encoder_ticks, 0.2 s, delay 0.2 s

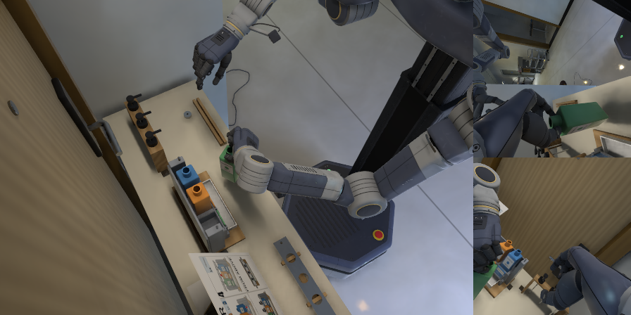R joints 95 77 -86 127 61 -41 23, 458 -270 302, 41 11 -90, 87 24 43, 26, tips 15 18 124, 16 75 125, 6 43 74, -10 40 66, -21 39 60. L joints -16 42 -10 72 59 -96 -118, 474 -122 180, 35 -52 -77, 82 57 -1, 9, tips 15 -29 124, 15 -62 125, 7 -45 62, -10 -42 57, -22 -42 51. Torso joints 629. Base. Camera 707 345 1058, -23 -44 -87, -87 49 -1
3134,2927,1070,3496,2741,1577,2315,26,15,18,124,16,75,125,6,43,74,-10,40,66,-21,39,60,1870,2523,1931,2869,2717,954,700,9,15,-29,124,15,-62,125,7,-45,62,-10,-42,57,-22,-42,51,629,0,0,2048

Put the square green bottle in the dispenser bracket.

3134,2927,1070,3496,2741,1577,2315,26,15,18,124,16,75,125,6,43,74,-10,41,66,-21,39,59,1869,2437,1946,3072,2587,1043,956,0,17,-48,118,18,-46,119,6,-45,62,-10,-42,56,-21,-41,52,629,0,0,2048
